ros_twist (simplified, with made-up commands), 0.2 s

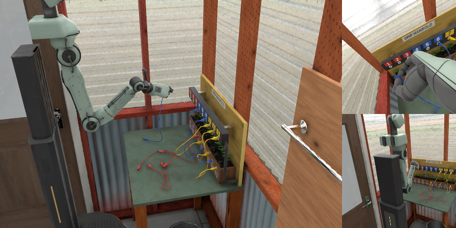R 604 187 361, 30 80 -51, 89 -43 -14, 0, tips 25 42 129, 25 66 131, 8 54 76, -14 52 67. Base. Camera 287 -1622 1121, 17 88 -45, 98 -20 -2

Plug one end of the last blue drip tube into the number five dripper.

twist: {linear: {x: 0.098, y: -0.025, z: -0.224}, angular: {x: -0.29, y: 0.37, z: -0.59}}
gripper: {position: 0.000}
thumb: {thumb_x: 0.000, thumb_y: 0.000, thumb_z: 0.000}
index: {index_x: 0.000, index_y: 0.000, index_z: 0.000}
middle: {middle_x: 0.000, middle_y: 0.000, middle_z: 0.000}
ring: {ring_x: 0.000, ring_y: 0.000, ring_z: 0.000}
cmd_vel: {linear: {x: 0.000, y: 0.000}, angular: {z: 0.00}}
